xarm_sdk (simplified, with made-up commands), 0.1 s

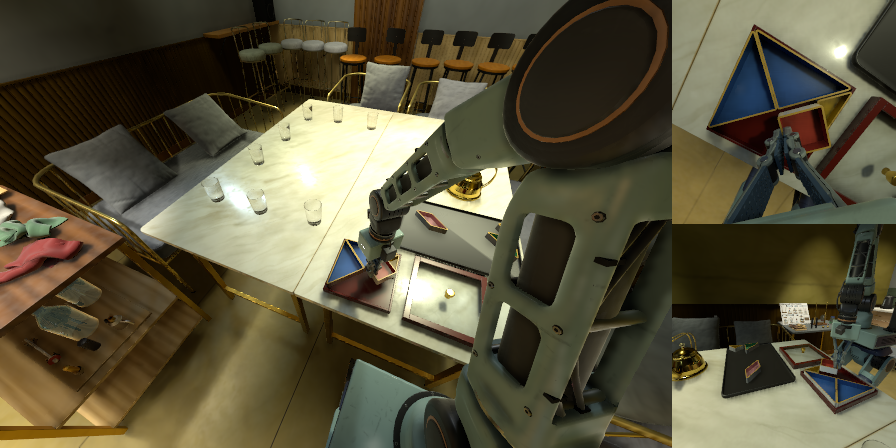R 357 197 77, 1 0 -100, 74 -67 0, 2. Base. Camera -7 165 677, 62 26 -74, 38 -92 0
arm.set_servo_cartesian([357.3, 197.1, 77.3, 179.8, -0.4, 47.7])
arm.set_gripper_position(13)
base.move(0.0, 0.0, 0.0)

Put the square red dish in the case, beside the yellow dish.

arm.set_servo_cartesian([358.2, 197.5, 69.2, 180.0, -1.0, 47.7])
arm.set_gripper_position(0)
